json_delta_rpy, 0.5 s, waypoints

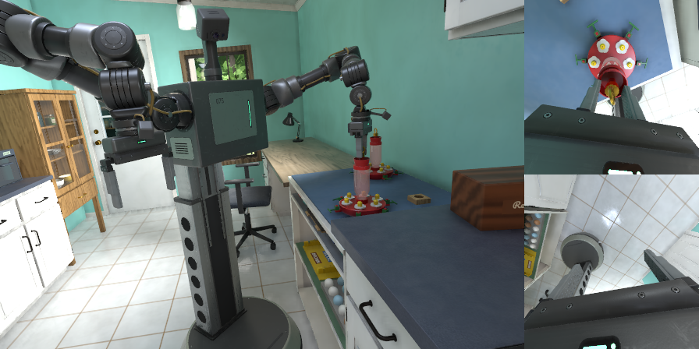R 316 -471 310, 0 0 -100, 0 -100 0, 110. L 463 305 239, 0 0 -100, 7 -100 0, 38. Base. Camera 893 -768 481, -63 73 -25, 77 63 -10

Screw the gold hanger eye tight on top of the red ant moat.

{"right": {"position": {"x": 0.1, "y": 0.5, "z": -0.6}}, "left": {"position": {"x": -0.2, "y": -0.7, "z": -0.6}, "rotation": {"roll": 0.0, "pitch": 0.0, "yaw": 63.9}}, "base": {"forward": -0.2, "left": 0.0, "turn_left": 0.0}}
